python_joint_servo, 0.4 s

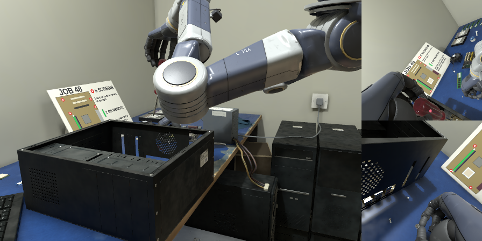R joints 16 66 -79 51 69 -47 6, 651 -33 63, -10 12 -99, 88 48 -3, 0, tips 17 39 107, 20 51 108, 6 45 64, -10 42 57, -22 41 52. L joints 38 77 -52 104 55 -83 24, 551 118 372, 29 -7 -96, -86 42 -29, 24, tips 16 -28 124, 21 -68 125, 3 -66 124, -13 -62 121, -28 -64 109. Torso joints 664. Base. Camera 33 822 411, 53 -81 -24, -84 -55 -2
right.servo_j([0.287, 1.148, -1.375, 0.890, 1.210, -0.820, 0.104])
right.gripper.move(0.000)
right.move_thumb(0.017, 0.039, 0.107)
right.move_index(0.020, 0.051, 0.108)
right.move_middle(0.006, 0.045, 0.064)
right.move_ring(-0.010, 0.042, 0.057)
right.move_little(-0.022, 0.041, 0.052)
left.servo_j([0.664, 1.346, -0.901, 1.822, 0.962, -1.456, 0.416])
left.gripper.move(0.024)
left.move_thumb(0.016, -0.028, 0.124)
left.move_index(0.021, -0.068, 0.125)
left.move_middle(0.003, -0.066, 0.124)
left.move_ring(-0.013, -0.062, 0.121)
left.move_little(-0.028, -0.064, 0.109)
torso.move(0.664)
base.move(0.000, 0.000, 0.000)

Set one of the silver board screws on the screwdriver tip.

right.servo_j([0.438, 1.107, -1.207, 0.967, 1.548, -1.069, -0.032])
right.move_thumb(0.018, 0.042, 0.105)
right.move_index(0.020, 0.048, 0.106)
right.move_ring(-0.011, 0.042, 0.057)
right.move_little(-0.021, 0.040, 0.052)
left.servo_j([0.567, 1.364, -0.846, 1.743, 1.304, -1.373, -0.044])
left.gripper.move(0.009)
left.move_thumb(0.018, -0.058, 0.112)
left.move_index(0.020, -0.045, 0.117)
left.move_middle(0.005, -0.056, 0.121)
left.move_little(-0.027, -0.064, 0.109)
torso.move(0.663)
